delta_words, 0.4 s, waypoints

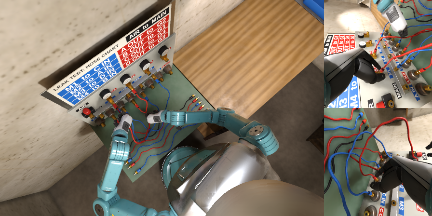R -57 1114 257, -20 80 57, -94 1 -35, 11, tips 15 28 124, 15 64 125, 6 44 74. L -207 939 189, -57 72 39, -56 0 -83, 8, tips 15 -31 124, 15 -63 125, 7 -44 74. Base. Camera 2104, 0 97 25, 100 0 0

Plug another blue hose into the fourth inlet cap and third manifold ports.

R right 80 up 10 tipaway 2 cw 17 close 11t500502500i500499501m501500500 L left 20 down 40 near 60 tipaway 1 ccw 18 close 7t500500501i500500501m500501500 B500500500
